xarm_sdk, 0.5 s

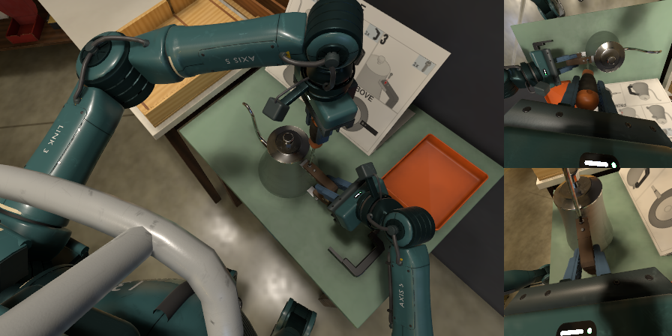R 437 -80 122, 32 72 -61, 92 -40 0, 22. L 459 -35 306, 0 1 -100, 70 71 0, 31. Base. Camera 181 -96 782, 32 26 -91, 42 -90 -11
right.set_servo_cartesian([436.5, -80.1, 122.2, 179.7, -52.4, 66.6])
right.set_gripper_position(166)
left.set_servo_cartesian([459.1, -34.8, 305.8, 179.8, -0.2, 135.4])
left.set_gripper_position(242)
base.move(0.0, 0.0, 0.0)

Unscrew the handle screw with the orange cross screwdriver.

right.set_servo_cartesian([436.6, -80.2, 122.2, 179.7, -52.3, 66.6])
right.set_gripper_position(0)
left.set_servo_cartesian([460.9, -32.8, 302.9, 180.1, -0.1, 196.0])
left.set_gripper_position(0)
base.move(-0.1, 0.1, 0.0)
